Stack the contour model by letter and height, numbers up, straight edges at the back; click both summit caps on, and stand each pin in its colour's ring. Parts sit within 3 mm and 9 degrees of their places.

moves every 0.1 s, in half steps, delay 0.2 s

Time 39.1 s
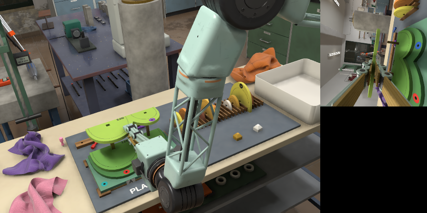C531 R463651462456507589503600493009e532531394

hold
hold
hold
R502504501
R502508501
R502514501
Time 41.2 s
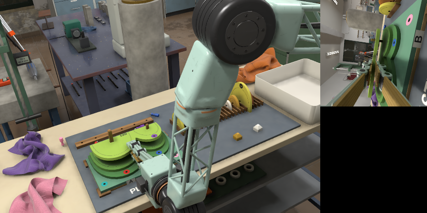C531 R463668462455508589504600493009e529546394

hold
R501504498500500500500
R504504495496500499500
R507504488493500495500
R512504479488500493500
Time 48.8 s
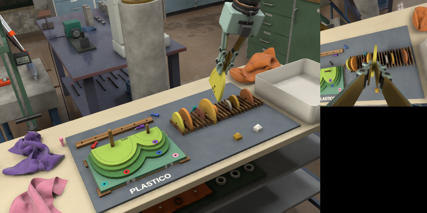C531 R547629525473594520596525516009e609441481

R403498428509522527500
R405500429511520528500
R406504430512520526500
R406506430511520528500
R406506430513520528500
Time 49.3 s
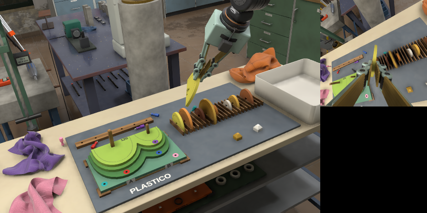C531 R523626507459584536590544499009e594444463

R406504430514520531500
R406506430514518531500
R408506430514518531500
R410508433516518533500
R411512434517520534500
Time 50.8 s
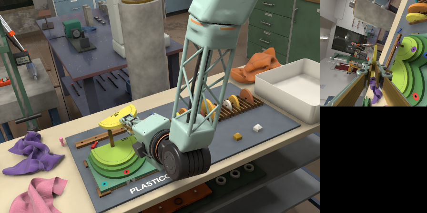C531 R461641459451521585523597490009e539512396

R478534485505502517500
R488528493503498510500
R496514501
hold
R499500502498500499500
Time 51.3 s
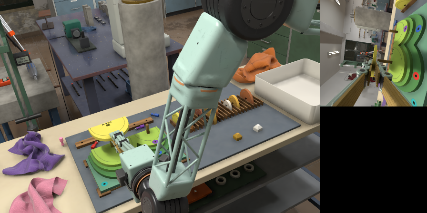C531 R453650452456507590504600494009e533534388

hold
hold
R502504501
R504508501
R504516501
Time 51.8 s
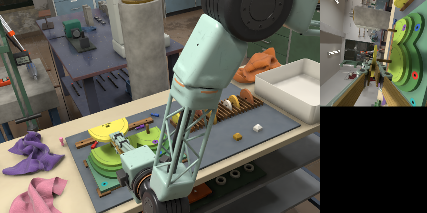C531 R453651453456508589503600493009e533534389

R502522501
R500532500
R500544500
R501550498
R499548497
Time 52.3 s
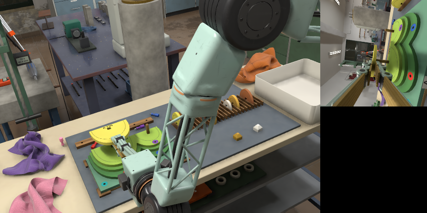C531 R453655453456507589503600494009e531539389

R501538498
R501524498
hold
hold
hold
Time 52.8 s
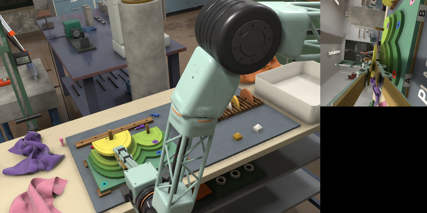C531 R453666453456507589503600494009e530549388

R501500498500500500511
hold
hold
hold
R500506500498500499500
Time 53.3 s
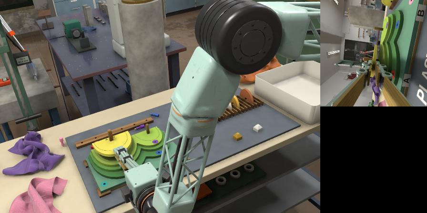C531 R453666453456507589503600493014e530549388

R501504498496500499500
R501504496493500495500
R503502492488500493500
R507502488484500492500
R511500483484500492500
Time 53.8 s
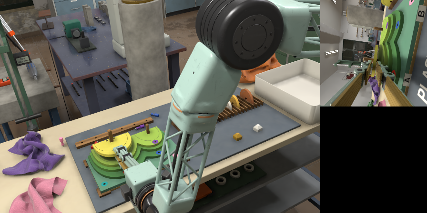C531 R453666453456511589505599490020e530546388

R512498479486500493500
R515490476489500494500
R519482477494498494500
R525480490497492486500
R531482509495488479500
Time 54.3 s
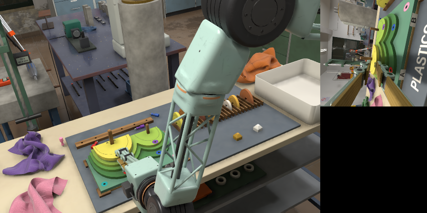C531 R456665448456523587511597479020e533535386

R536486530491484473500
R538490542488482470500
R542494547486480467500
R544494548486480467500
R547494551484480467500
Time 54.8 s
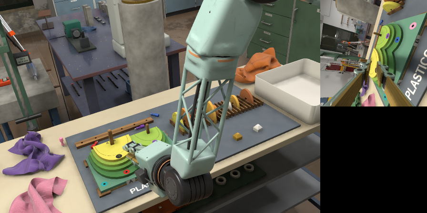C531 R464661451451536579531592477020e537517393

R547494553484480469500
R550494556482480468500
R552494555481480470500
R553492558479478469500
R555492560479478469500
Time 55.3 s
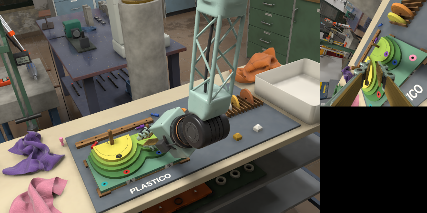C531 R476660464449558564559577476020e544495413

R556492563479478471500
R558492564480476473500
R559490566480474473500
R562490569481474472500
R562490569480472473500
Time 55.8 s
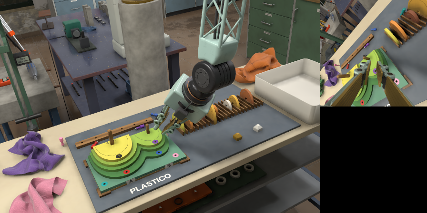C531 R490658479455578543580557480020e556477440

R561490567482472474500
R562492569486470476500
R559490566486468476500
R561492567487468476500
R559492566489470477500
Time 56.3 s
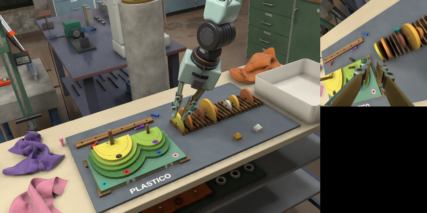C531 R507655496466592521594535496020e570466467

R560494564491468478500
R560496562494468476500
R556494561496468477500
R553494558496470475500
R547500553497472478500
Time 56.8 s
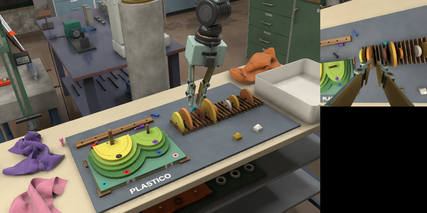C531 R522653512482598505596517521020e581463485

R537506543499476480500
R526508529501484485500
R513510517503492491500
R504508506
R499504502503498499500
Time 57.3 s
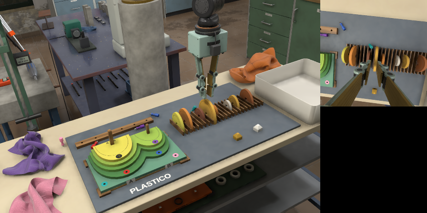C531 R533653524498600499590502543020e583465494

hold
R498500499500500500500
hold
hold
R500508500
R500516500
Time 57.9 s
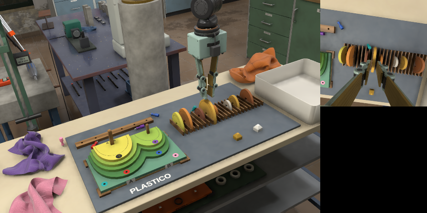C531 R534654525500600500589500545020e583466494

R500526500
R500532500
R498530499
R498522499
R501510498
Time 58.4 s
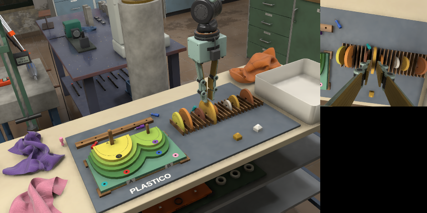C531 R534659525500600500589500545021e580470496

hold
hold
R500500500500500500480
hold
hold
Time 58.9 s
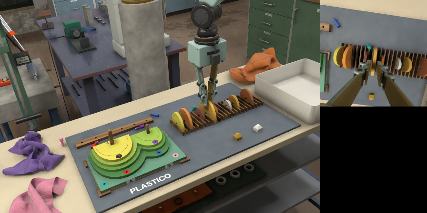C531 R534662525500600500589500545020e579471497

hold
hold
hold
R500496500
R500484500
R500466500
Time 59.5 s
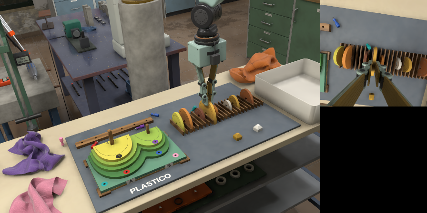C531 R534662525500600500589500545009e579472497

R497442497501502503500
R489428494501506504500
R478432484501512509500
R467450473503518516500
R457466465505524521500
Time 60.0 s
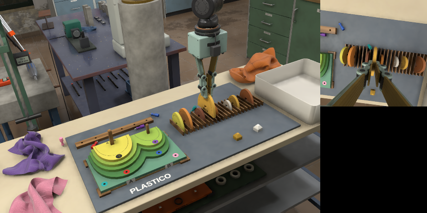C531 R533651524498600501590502543009e584464493

R452472461506526525500
R449476460505526527500
R447478457505528527500
R444476454507528528500
R441480453507528526500
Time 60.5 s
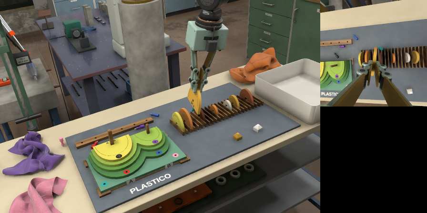C531 R522642516481598507596517524009e588455482

R437486451507528526500
R431490449509528527500
R433496446512526526500
R431498445512526526500
R431500445512526526500
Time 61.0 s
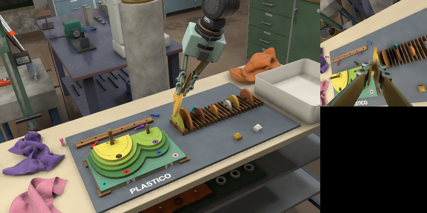C531 R507638504462590521592539502009e584454469

R430502447513526528500
R433500446517524530500
R433500444517524530500
R434502446518524528500
R436502449518522528500
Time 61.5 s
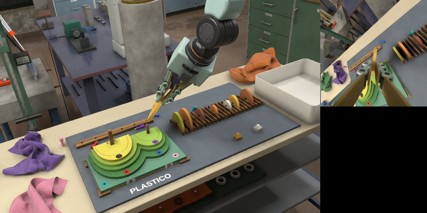C531 R490637490450576541579559487009e570461449

R436502449519520530500
R439504450521520531500
R441510453520520533500
R444514454518522532500
R446520457518520532500
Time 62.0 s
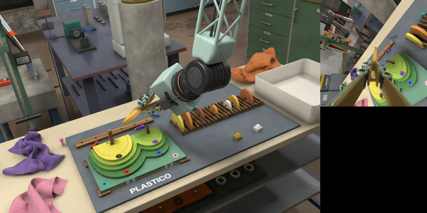C531 R474637477444556561559578482009e555477426

R447522457519520530500
R450524461518518532500
R454524462516518531500
R455522465516518533500
R457524467514518533500
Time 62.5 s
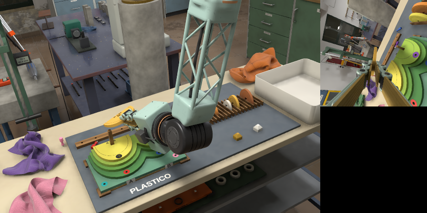C531 R460642466447532579534593485009e541503406

R464526470512514530500
R475528476510510525500
R484528486507504515500
R493524495504500508500
R497514501
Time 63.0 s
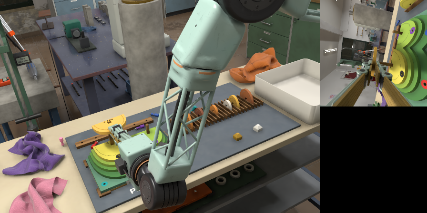C531 R451648458456510589507599492009e533530393

hold
hold
hold
R500504500
R499510502498500499500
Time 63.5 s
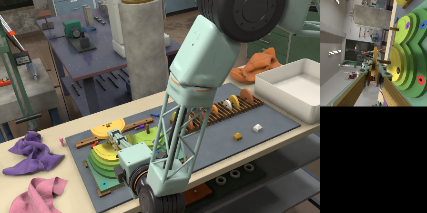C531 R450651458455507589503600494009e531536393

R499518502
R499526502
R500540500
R501548498
R501540498
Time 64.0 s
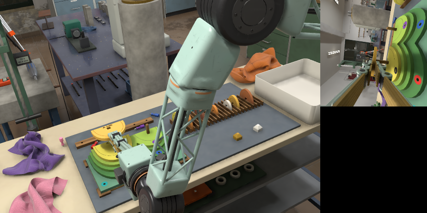C531 R450654458456508589504600493009e531538393

R501526498
R501512498
hold
hold
R501500498500500500511
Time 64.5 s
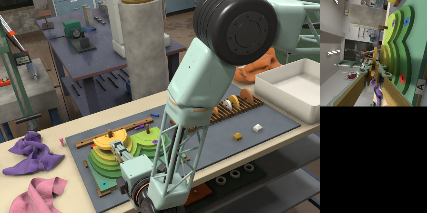C531 R450663458455508589503600493009e529546392

hold
hold
R501498498
hold
hold
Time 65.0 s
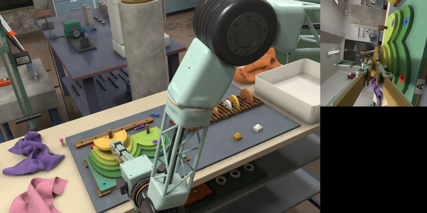C531 R450663458456507589503600493017e529546392

hold
R500502500496500499500
R501502498492500497500
R502502494488500493500
R504504489482500491500
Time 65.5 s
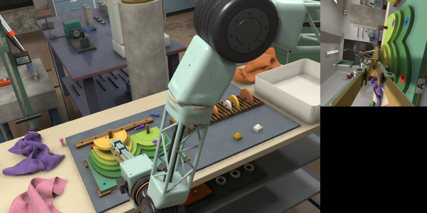C531 R450662458455510589504600491020e529545392

R508500484482500491500
R512498479486500493500
R515492476491500495500
R519484477494498494500
R521482489494492487500
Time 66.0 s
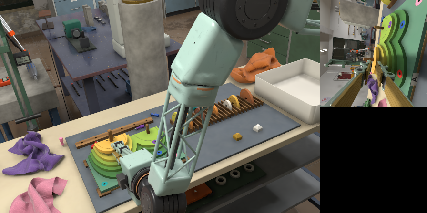C531 R452663454456523587510597480020e532535392

R525482507492486480500
R528488527488482474500
R529494536486478469500
R532496541484478469500
R534498542483478470500
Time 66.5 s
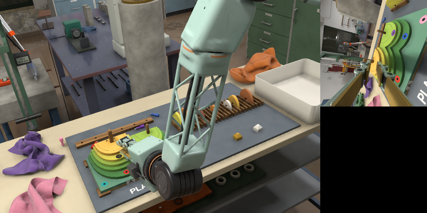C531 R458659455450535579527593476020e536519394

R535496545481478472500
R537498545481478470500
R540498549479478469500
R540498547479478471500
R541496551478476473500
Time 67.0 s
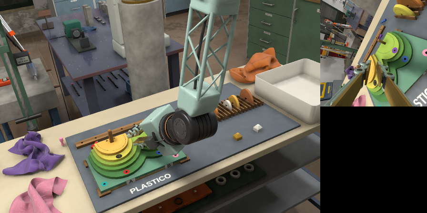C531 R468658465447558562555579473020e542498414

R542496549478474473500
R541496551478474473500
R542494554480474473500
R542494554482472474500
R544496554482470474500
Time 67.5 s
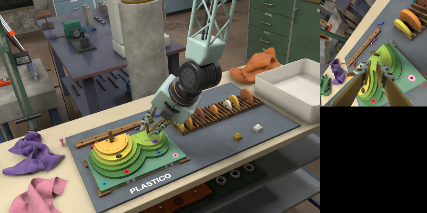C531 R478658478452578540577560476020e553480438

R544496554484470475500
R544496554486470476500
R542494554487468476500
R542494554487468476500
R542496554490468475500
